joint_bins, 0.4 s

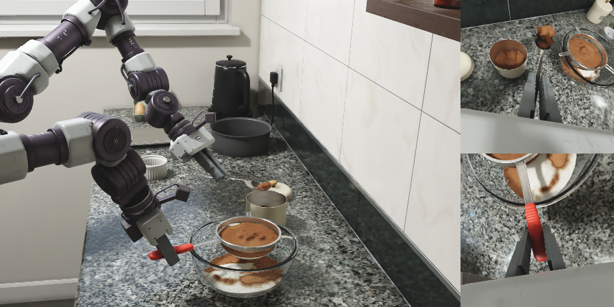R joints 93 -15 -91 67 -66 -4 -72, 512 254 84, 17 39 -91, 91 -42 0, 22. L joints 8 123 -56 125 11 -16 -70, 431 536 134, 77 10 -63, 13 -99 0, 9. Torso joints 738. Camera 1146 -459 669, -54 76 -36, 81 58 2

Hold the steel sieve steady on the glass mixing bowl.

128 128 128 128 128 128 128 0 105 126 177 146 103 108 145 0 128
